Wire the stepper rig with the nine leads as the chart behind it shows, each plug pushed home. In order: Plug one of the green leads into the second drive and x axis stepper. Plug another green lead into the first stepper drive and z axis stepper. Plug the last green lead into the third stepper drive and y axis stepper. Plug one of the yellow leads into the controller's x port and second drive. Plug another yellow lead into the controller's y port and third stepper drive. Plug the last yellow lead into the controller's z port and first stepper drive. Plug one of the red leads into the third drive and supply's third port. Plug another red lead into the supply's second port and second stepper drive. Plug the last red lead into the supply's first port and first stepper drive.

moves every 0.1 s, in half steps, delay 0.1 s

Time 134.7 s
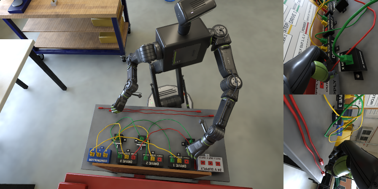C562 R433773371424564506493501400011t515528624i515565626m506543574r490540566l478539559e468758466 L561772295509596475594500534010t515471624i515435626m506456574r490460566l479461559e614715378

hold
hold
Lt500495500i500505500
hold
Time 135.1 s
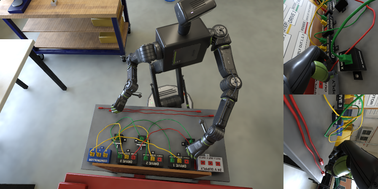C562 R433773371424564506493501400011t515528624i515565626m506543574r490540566l478539559e468758466 L561772295508597475594500533010t515471625i515435626m506456574r490460566l479461559e614715378

Lt500495500i500505500
Lt500495500i500505500
Lt500495500i500505500
Lt500495500i501505500
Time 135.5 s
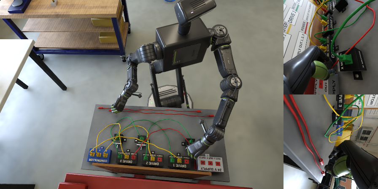C562 R433773371424564506493501400011t515528624i515565626m506543574r490540566l478539559e468758466 L561772295508597475594500533002t515465625i516441626m506456574r490460566l479461559e614715378

Lt500495500i501506500
Lt500495500i501506500
Lt500493499i501507498
Lt500492499i501508498
